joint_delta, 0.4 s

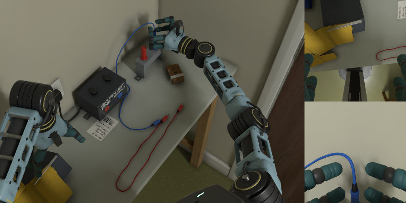R joints 44 50 -20 47 137 -30 2, 711 -545 171, 99 14 -1, 14 -99 0, 25, tips 19 -22 109, 19 19 109, -19 19 109, -19 -21 109. L joints 121 6 -101 64 -60 97 -33, 498 -1 269, 0 0 -100, 0 -100 0, 112, tips 19 66 131, 19 -66 131, -19 -66 131, -19 66 131. Torso joints 653. Base. Camera 26 138 1093, 41 -41 -82, -71 -70 0

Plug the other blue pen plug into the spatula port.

R388551547612531535520495t500504500i500499500m500500500r500502500 L500500500501500500501500 B500500500
